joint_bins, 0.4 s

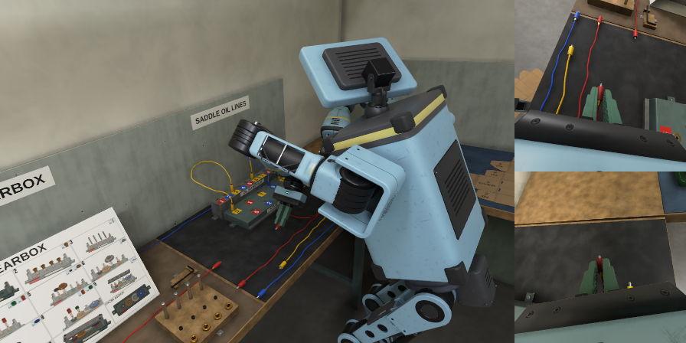R joints 135 27 -136 133 76 -94 0, 368 -282 72, 18 -65 -74, -97 -25 -2, 11. L joints 131 6 -128 114 101 -93 10, 360 162 70, -1 68 -74, 100 1 -1, 11. Torso joints 424. Base. Camera -248 944 760, 60 -67 -44, -77 -63 -8

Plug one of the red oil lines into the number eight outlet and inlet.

141 152 148 128 155 136 141 1 138 147 150 132 143 140 141 0 128 128 128 128
